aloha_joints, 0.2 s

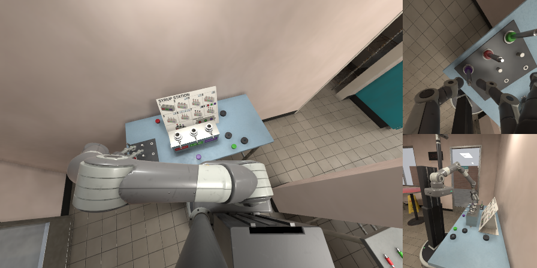R joints -95 60 -26 83 15 52 72, 201 612 110, 4 -2 -100, 90 -43 4, 27, tips 0 -26 176, 30 124 157, 0 24 178, -30 124 157. Torso joints 884. Base. Head 0 63. Camera 3 157 945, 45 0 -89, -1 -100 0
[-1.662, 1.050, -0.451, 1.445, 0.267, 0.901, 1.250, 0.17, 0.000, -0.026, 0.176, 0.030, 0.124, 0.157, 0.000, 0.024, 0.178, -0.030, 0.124, 0.157, 0.884, 0.000, 0.000, 0.000, -0.008, 1.102]

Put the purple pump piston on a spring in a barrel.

[-1.656, 1.073, -0.441, 1.438, 0.281, 0.877, 1.254, 0.15, 0.000, -0.022, 0.176, 0.030, 0.125, 0.156, 0.000, 0.020, 0.178, -0.030, 0.124, 0.157, 0.884, 0.000, 0.000, 0.000, -0.007, 1.102]
